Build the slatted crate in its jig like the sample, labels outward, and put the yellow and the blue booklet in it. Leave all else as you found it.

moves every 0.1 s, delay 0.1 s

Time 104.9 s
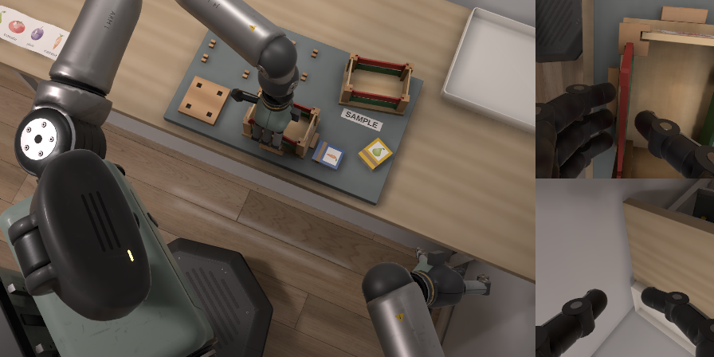C573 R592750281576561520436568536026t500477645i523602629m500521646r477602629e554668205 L504786366497600493540507592016t500517645i523484646m500484646r477484647e448685406

L501495498504500512500
L502494497505500514500e539485475
L501494497505500514500e538481471
L501494498505500512500e533483472
L500496499504500508500e522487479
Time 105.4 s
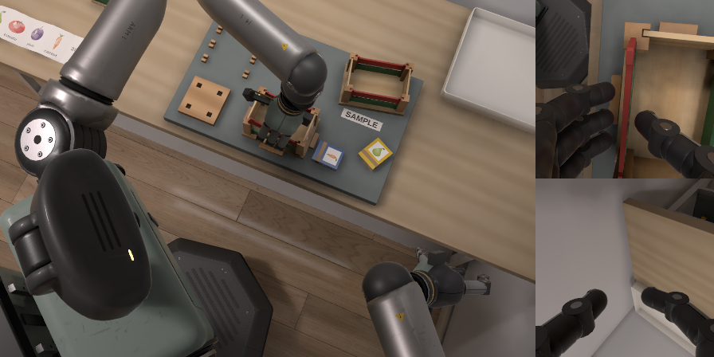C573 R592750281576561520436568536026t500477645i523602629m500521646r477602629e554668206 L504783366476597501538508592016t500517645i523483647m500484646r477484647e464679396

L499498500502500504500e513491486
L498499500501500502500
hold
hold
Lt500499500i500503500m500501501r500502500
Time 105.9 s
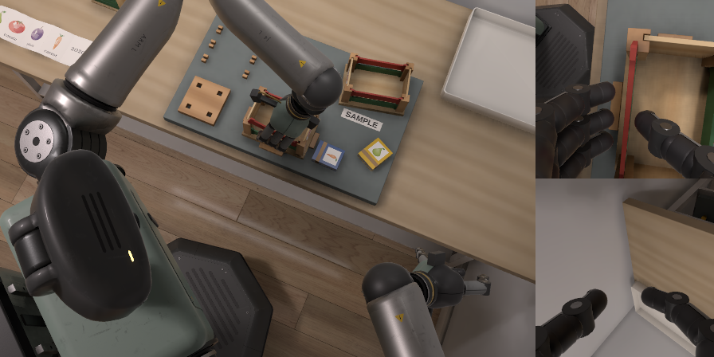C573 R592750281576561520436568536026t500477645i523602629m500521646r477602629e554668206 L504782366468595505537508593016t500517645i523483647m500484646r477484647e470675390

Lt500495500i500506500m500504501r500505500
Lr500505500
Lt500495500i500506500m500506500r500506500
Lt500495500i500506499m500506499r500506499
Lt500495500i500506499m500506499r500506499
Lt500495500i500505500m500506500r500505500
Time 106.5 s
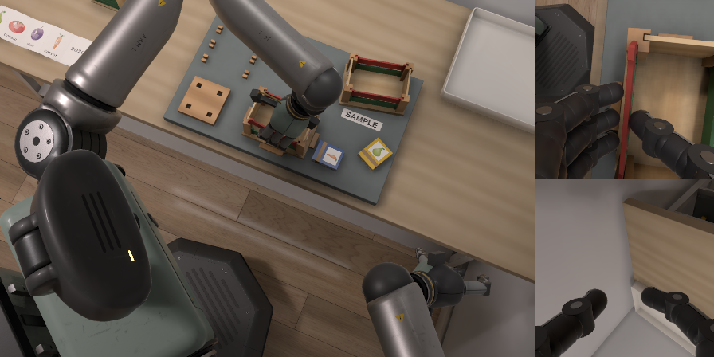C573 R592750281576561520436568536026t500477645i523602629m500521646r477602629e554668205 L504782365468595505537508593005t500512645i523491647m500489647r477491647e470675390

Lt500499500i500501500m500502500r500499500
Lt500490495i500505497m500504498r500504498
Lt500480489i500510495m500509495r500510495
Lt500474484i500514493m500513493r500514493
Lr500514493
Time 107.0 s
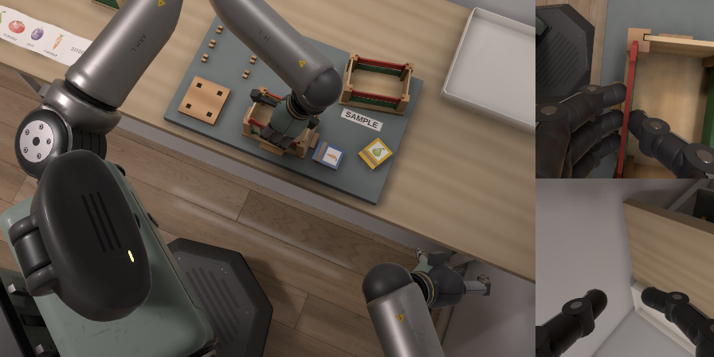C573 R592750281576561520436568536026t500477645i523602629m500521646r477602629e554668205 L504782365468595505537508593000t500510645i523493646m500493646r477492646e470675390

Lm500513494
Lt500476486r500514494
Li500514493
hold
hold
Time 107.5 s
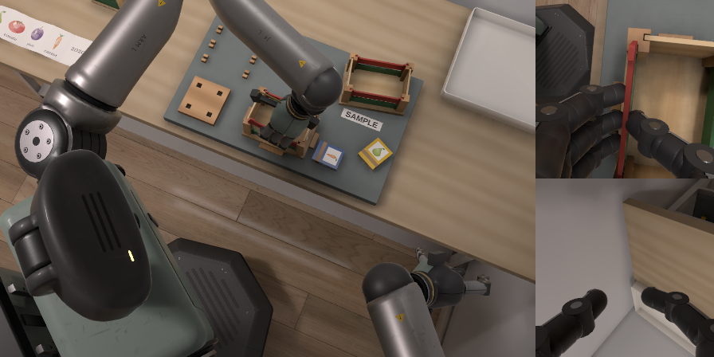C573 R592750281576561520436568536026t500477645i523602629m500521646r477602629e554668205 L504782365468595505537508593000t500509644i523493646m500493646r477493646e470675390

L499498500498500498500
L499496501496499496500
L498494501496499494500
L498494501496500492500
L498494501496500491500
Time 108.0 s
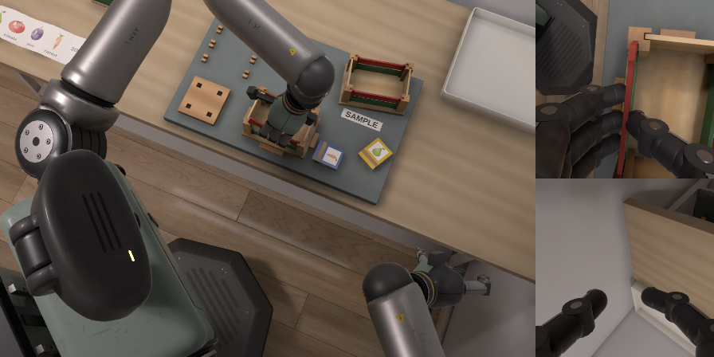C573 R592750281576561520436568536026t500477645i523602629m500521646r477602629e554668205 L505781365475597500537510592000t500509644i523493646m500493646r477493646e465674393

L499494500496500492500
L499494499497500493500
L499495499497500493500
L499496500498500494500
L499497500499500496500
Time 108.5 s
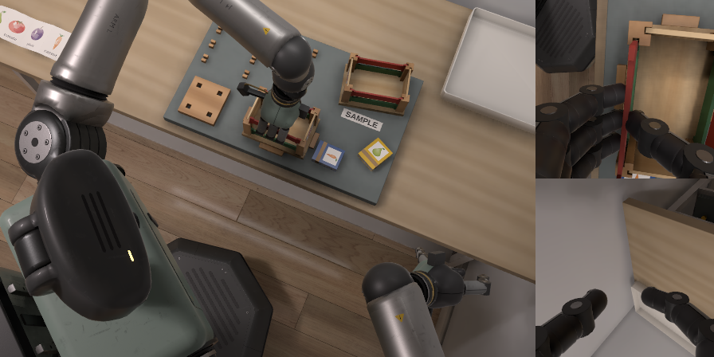C573 R592750281576561520436568536026t500477645i523602629m500521646r477602629e554668205 L505778365488599493538511592000t500509644i523493646m500493646r477493646e454674400

hold
hold
hold
L498500500499500500500
hold
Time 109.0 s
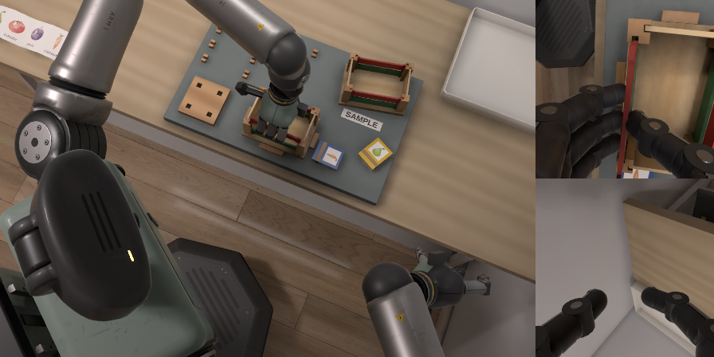C573 R592750281576561520436568536026t500477645i523602629m500521646r477602629e554668205 L505778365491599493539510592000t500509644i523493646m500493646r477493646e451674401

L498500500499499499500
L498500500499499498500
L498501500
L499501500499500498500
L499502500499500497500
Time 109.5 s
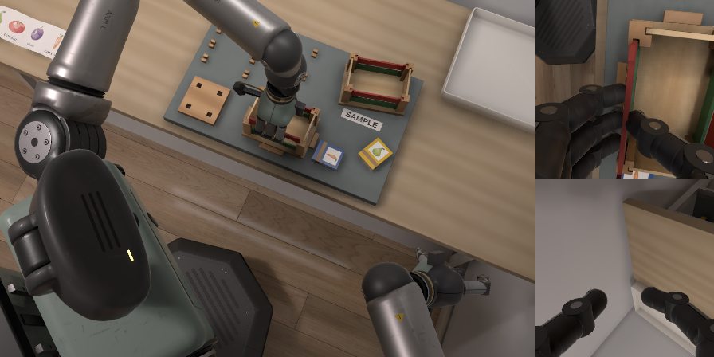C573 R592750281576561520436568536026t500477645i523602629m500521646r477602629e554668205 L504779365493599491538511592000t500509644i523493646m500493646r477493646e449675403

L498502500499500497500t500477487i500514494r500515493
hold
hold
hold
L499508500
L499516501t500482491i500511496m500510496r500511495
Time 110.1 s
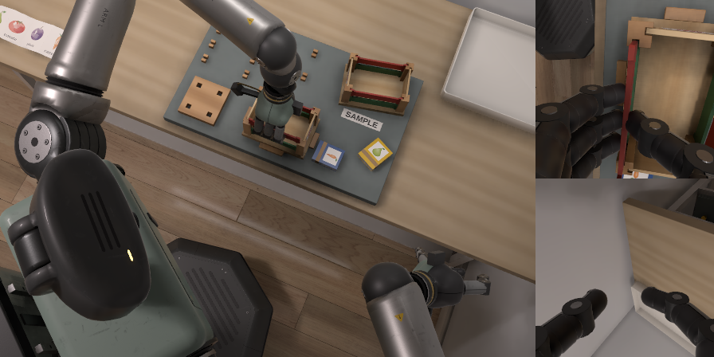C573 R592750281576561520436568536026t500477645i523602629m500521646r477602629e554668205 L504779366496599489539511592000t500509644i523493646m500493646r477493646e447676404

L499516500t500494498i500504499m500503499r500504499
L499510500t500501500i500499500m500499500r500499500
L499505499
Lt500500499i500499499
Lt500500499m500499499r500499499
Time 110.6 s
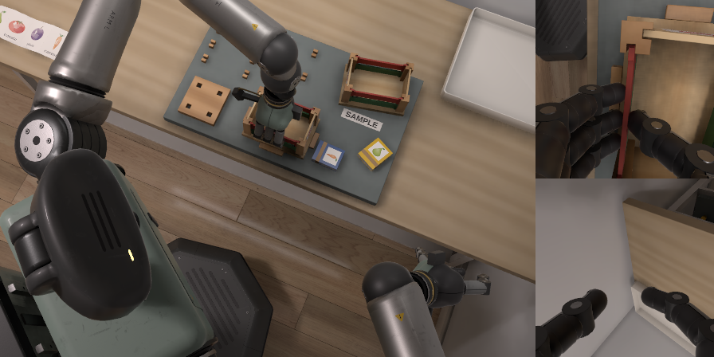C573 R592750281576561520436568536026t500477645i523602629m500521646r477602629e554668205 L504786366496599489539511592001t500511645i523492647m500492647r477492647e448680405

L499499500t500502500i500497500m500497500r500497500
Lt500507500i500492500m500492500r500492500
Lt500508500
Lt500505500i500495500m500495500r500495500
L499497500t500501500m500499500r500499500
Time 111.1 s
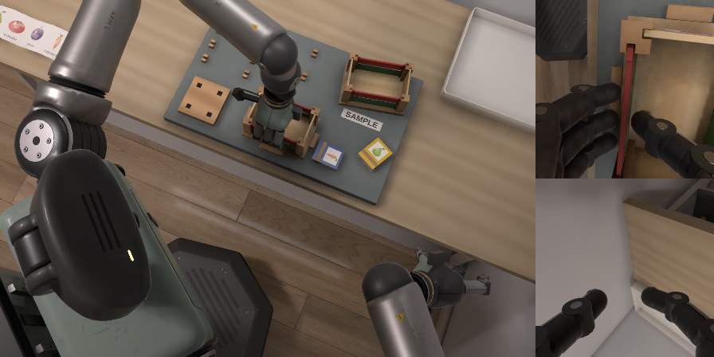C573 R592750281576561520436568536026t500477645i523602629m500521646r477602629e554668205 L504786366496599490539511592012t500516645i523486646m500486646r477486646e448680405

L499489499t500503500i500496500m500497500r500497500
L501480499500499500500t500506500i500493500m500493500r500493500e499487496
L513478497501493501500t500510500i500490500m500490500r500490500
L527481495502485501500t500512500i500489500m500488500r500488500
L539489494503479502500t500513500i500488500m500488500r500488500
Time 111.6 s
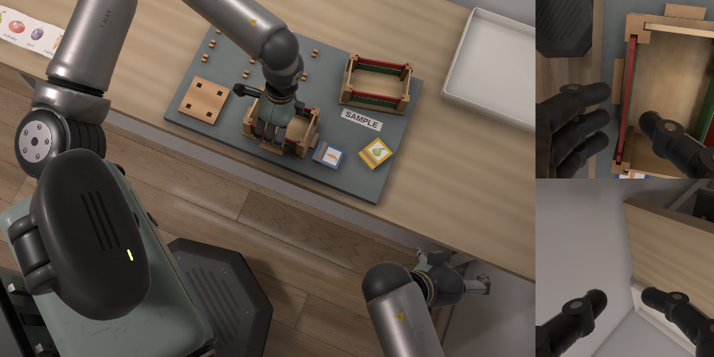C573 R592750281577561520436568536026t500477645i523602629m500521646r477602629e554668206 L507779365496599490534511593025t500522645i523479646m500479646r477479646e449676403

L546497494504476502500t500513500i500488500m500488500r500488500
L548502493504475501500t500513500i500488500m500488500r500488500
L547503493504475500500t500510500i500491500m500491500r500491500
L546504493504475500500
L545506494504475500500
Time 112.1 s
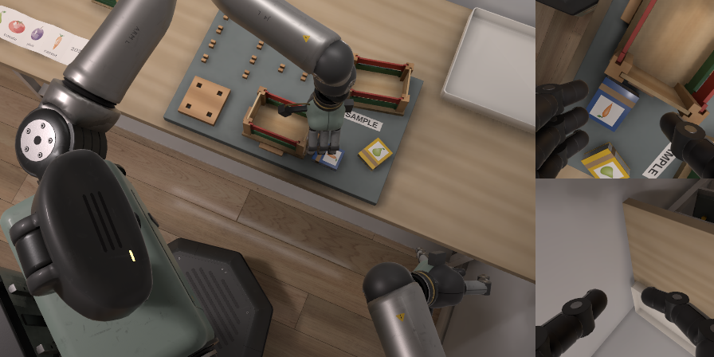C573 R592750281576561520436568536026t500477645i523602629m500521646r477602629e554668206 L531777362497600495491505599059t500539645i523462647m500462646r477462646e468678392

L544508494504476499500e535513469
L542509495503478499500e532514468
L538511495503480499500e529516468
L533514496503482499500
L523516497502486499500
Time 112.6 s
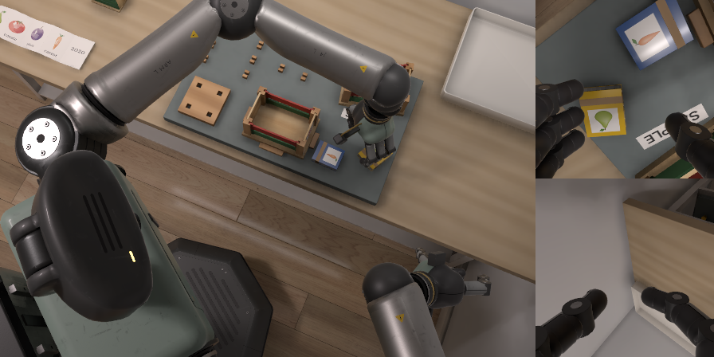C573 R592750281576561520436568536026t500477645i523602629m500521646r477602629e554668206 L556782359499600500449500586065t500542645i523460647m500460646r477460646e487685375

L513516499501492499500
L505509501501497498500
hold
L498499501
L498499500500500500500
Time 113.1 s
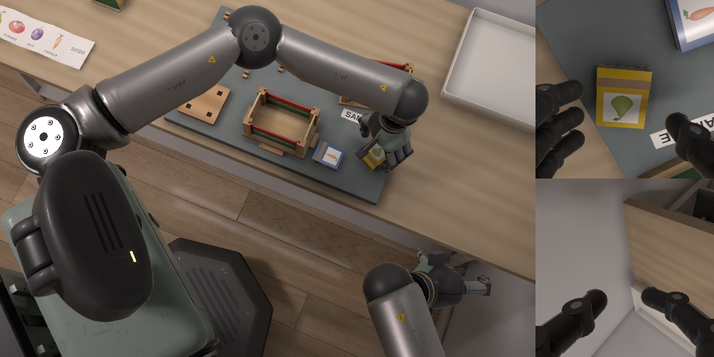C573 R592750281576561520436568536026t500477645i523602629m500521646r477602629e554668206 L564788358501600502437499578065t500542645i523460647m500460646r477460646e493692368

hold
hold
L499510498
L499519497500501500500t500498500i500502500m500502500r500502500
L499521498t500494500i500505500m500505500r500505500
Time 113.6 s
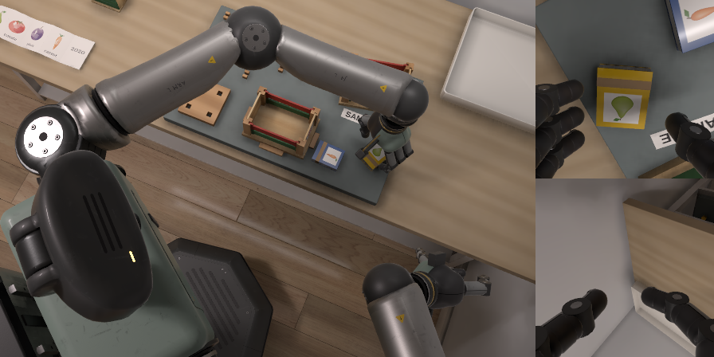C573 R592750280576561520436568536026t500477645i523602629m500521646r477602629e554668205 L564790358500600502437499578065t500542645i523460647m500460646r477460646e493693368

L499517500t500491500i500509500r500509500
L498509501t500495500i500505500m500505500r500505500
Lt500495500i500505500m500505500r500505500
Lt500496500i500504500m500505500r500504500
Lt500495500i500505500m500505500r500505500
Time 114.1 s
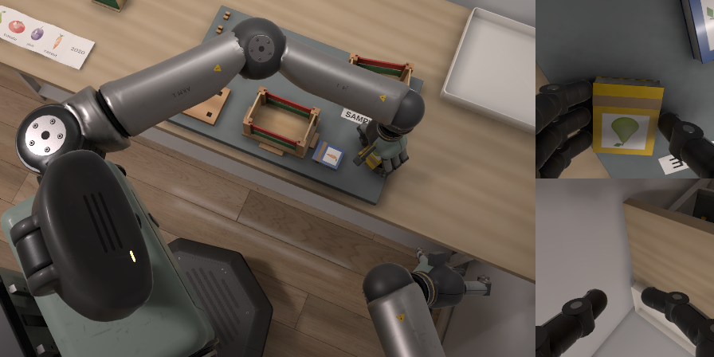C573 R592750281576561520436568536026t500477645i523602629m500521646r477602629e554668205 L564797357500600502438498578052t500536645i523467647m500465646r477467647e494698367

Lt500501500i500501500m500505500r500505500
Lt500499500m500500501r500501500
Lt500489498i500505499m500504499r500504499
Lt500477494i500511498m500509498r500509498
Lt500470490i500515496m500515496r500514496
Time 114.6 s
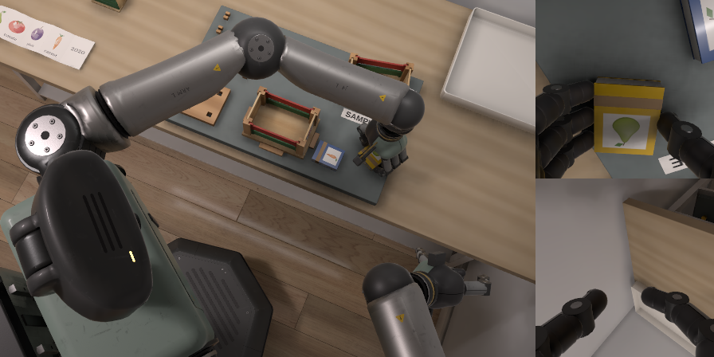C573 R592750281576561520436568536026t500477645i523602629m500521646r477602629e554668205 L564797357500600502438498578047t500534645i523469647m500469647r477469647e494698367

Li500515496r500515496
Li500517496m500516496r500516496
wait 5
L498499501
hold
hold
hold
L495485501500499500500
L490471502500498500500
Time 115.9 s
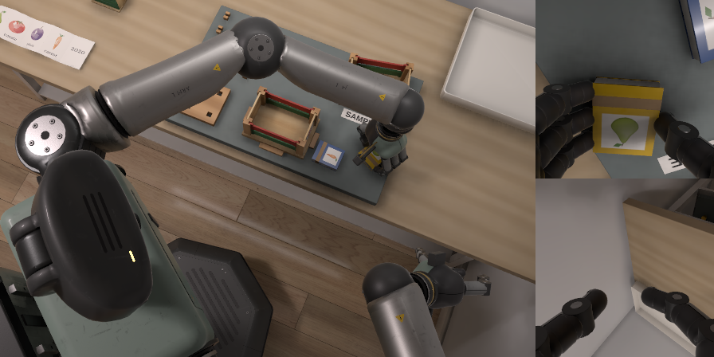C573 R592750281576561520436568536026t500477645i523602629m500521646r477602629e554668205 L564797357500600502438498578045t500532644i523469646m500469646r477470646e494698367

L478465506500495500500
L465466510500491500500
L456470514500489500500e466476538
L452477515500489500500e464473533
L450481515500488500500e462478531
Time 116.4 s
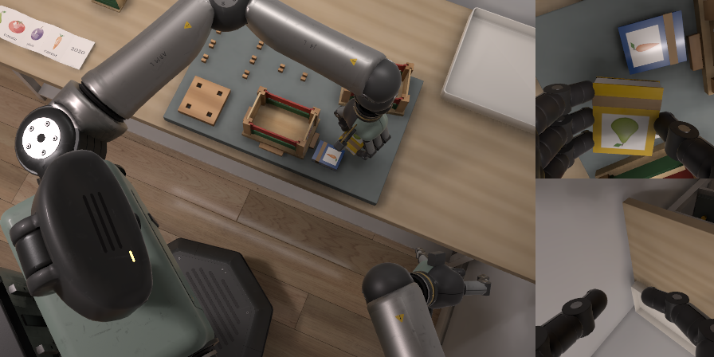C573 R592750281576561520436568536026t500477645i523602629m500521646r477602629e554668206 L548780362501600502427499569045t500532644i523469646m500469646r477470646e482686382

L450484515500487501500e461487530
L452487515499487501500e462492527
L454489515500488501500e462487521
L453493515500489501500e462488518
L458497512500490501500e465496517
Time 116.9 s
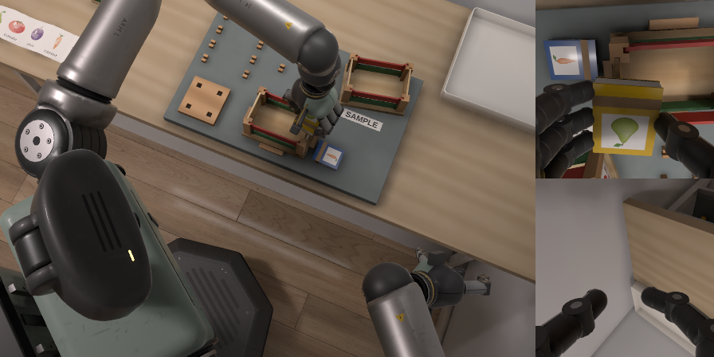C573 R592750281576561520436568536026t500477645i523602629m500521646r477602629e554668205 L522773371501600503413500550045t500532644i523469646m500469646r477470646e460676398

L468504509500492500500e475504513
L479510506500494501500
L490508503
hold
hold
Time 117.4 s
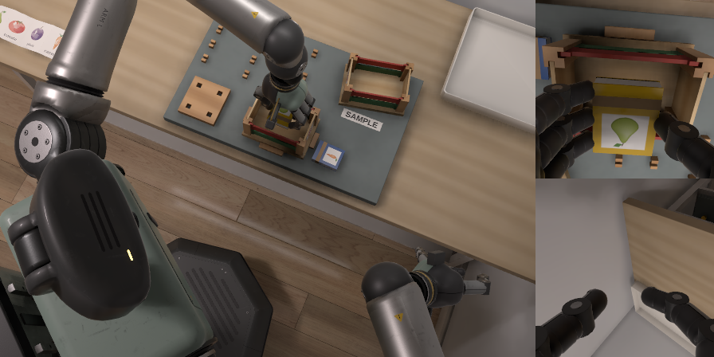C573 R592750281576561520436568536026t500477645i523602629m500521646r477602629e554668205 L509776375500600502408499540045t500532644i523469646m500469646r477470646e447677404

hold
hold
hold
hold
L500499499
hold
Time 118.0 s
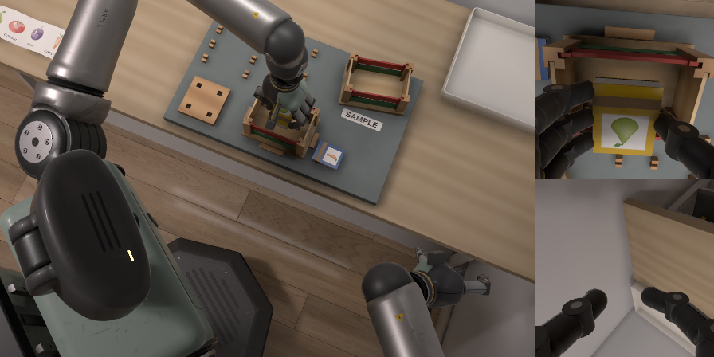C573 R592750281576561520436568536026t500477645i523602629m500521646r477602629e554668205 L509775375500600502408499540045t500532644i523469646m500469646r477470646e447677404

hold
hold
L498509500499500499500
L498519500
L499524501
L499527500
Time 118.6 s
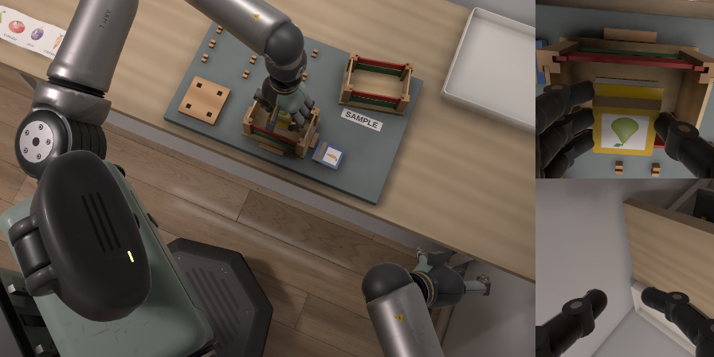C573 R592750281576561520436568536026t500477645i523602629m500521646r477602629e554668205 L509780375501600501408500540045t500532644i523469646m500469646r477470646e448680405

L499527500
L499525500500500499500t500479494i500512498m500512498r500512498e507512500
L499518500t500493498i500504499m500504499r500504499
L499511499t500501500i500499500m500499500r500499500
L499504499
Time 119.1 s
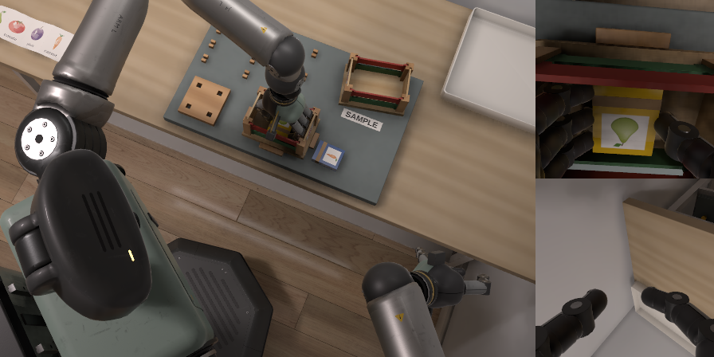C573 R592750281576561520436568536026t500477645i523602629m500521646r477602629e554668205 L509793375501600501408500540046t500533644i523469647m500469647r477469647e451687405

Li500499500m500499500r500499500
Lt500501500i500499500m500499500r500499500
L499500500t500502500i500497500m500497500r500497500
Lt500503500i500496500m500496500r500496500
Lt500503500i500497500m500497500r500497500
Lt500502500
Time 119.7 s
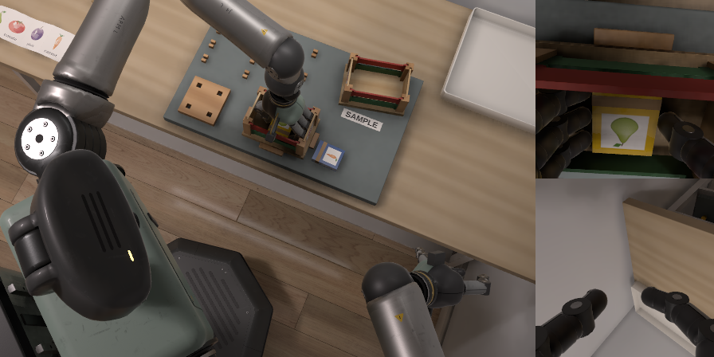C573 R592750281576561520436568536026t500477645i523602629m500521646r477602629e554668205 L509795375501600501408501540053t500536645i523465647m500465647r477465647e451687405

hold
L499497499
L499487499
L499477499t500502500i500498500m500498500r500498500
L499471499t500505500i500495500m500495500r500495500
L500470499500502500500
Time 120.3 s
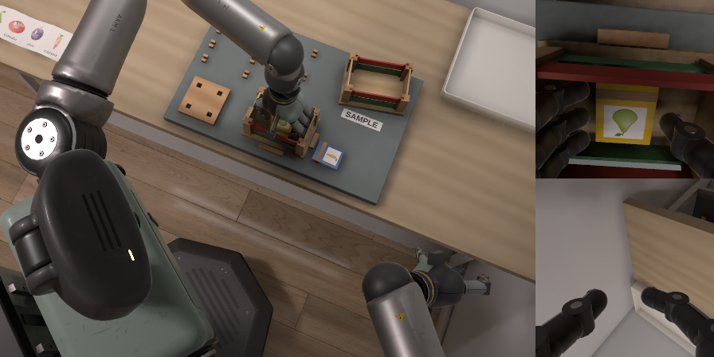C573 R592750281576561520436568536026t500477645i523602629m500521646r477602629e554668205 L509790375501600501408501540056t500538645i523464647m500464647r477464647e450685406

L506468495500511500500e503480493
L511470491500520501500
L517479488500528500500
L520489486500534500500
L520496486500536500500
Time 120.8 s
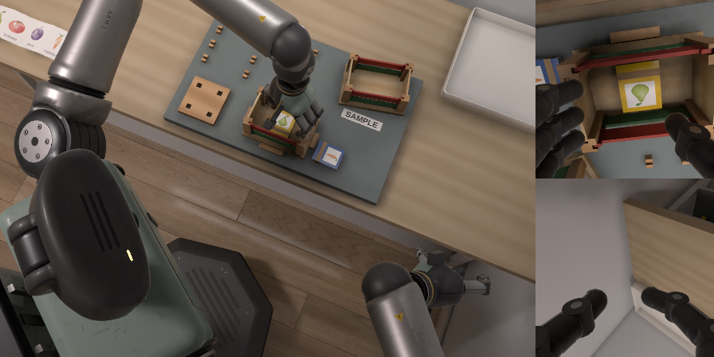C573 R592750281576561520436568536026t500477645i523602629m500521646r477602629e554668206 L514775372501600501423500564064t500542645i523460647m500460647r477460647e451676402

L519500486500536500500e524494484
L519503485500536500500e525493482
L519504486500535499500
L520507486500536499500
L520510486500536500500
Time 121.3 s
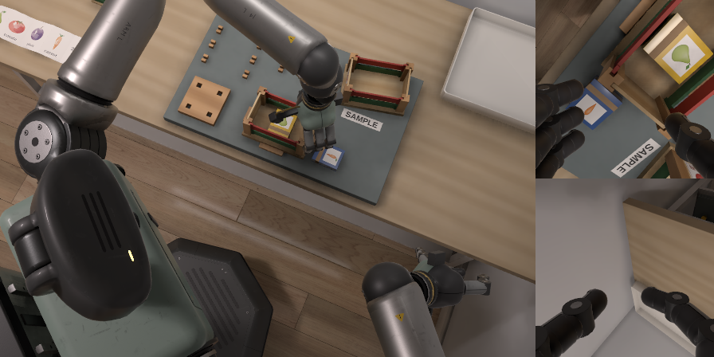C573 R592750281576561520436568536026t500477645i523602629m500521646r477602629e554668206 L525775364500600501481499598064t500542645i523460647m500460647r477460647e464672393

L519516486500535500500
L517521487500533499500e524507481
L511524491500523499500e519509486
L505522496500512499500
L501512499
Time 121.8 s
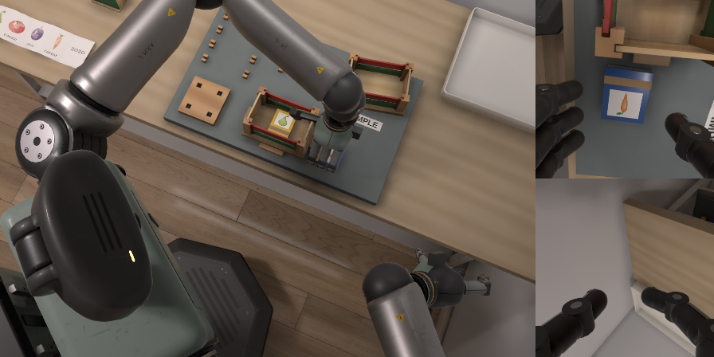C573 R592750281576561520436568536026t500477645i523602629m500521646r477602629e554668206 L535785357500600501540499592064t500542645i523460647m500460647r477460647e476675384

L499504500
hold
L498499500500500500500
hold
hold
